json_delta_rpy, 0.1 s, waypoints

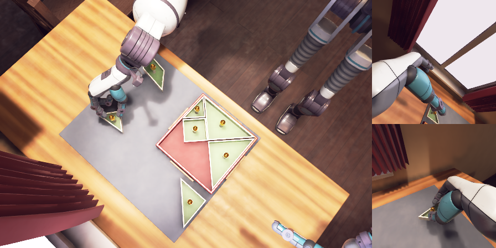R 751 -448 83, 36 32 -88, 65 -76 -1, 14, tips 21 34 153, 23 82 155, 9 54 92. L 785 125 314, 37 -83 -42, -82 -50 26, 119, tips 21 14 152, 30 -130 154, 6 -130 154. Camera 809 -103 977, -19 -15 -97, -64 77 1

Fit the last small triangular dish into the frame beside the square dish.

{"right": {"position": {"x": 8.4, "y": -0.8, "z": -22.0}, "rotation": {"roll": -0.4, "pitch": -0.3, "yaw": -0.2}, "grip": 0.11, "thumb": {"thumb_x": 0.7, "thumb_y": 0.8, "thumb_z": 0.0}, "index": {"index_x": 0.1, "index_y": -0.9, "index_z": -0.1}, "middle": {"middle_x": 0.0, "middle_y": 0.1, "middle_z": -0.4}}, "left": {"position": {"x": 0.0, "y": 0.4, "z": 0.0}, "index": {"index_x": 0.0, "index_y": 0.1, "index_z": 0.0}, "middle": {"middle_x": 0.0, "middle_y": 0.1, "middle_z": 0.0}}}
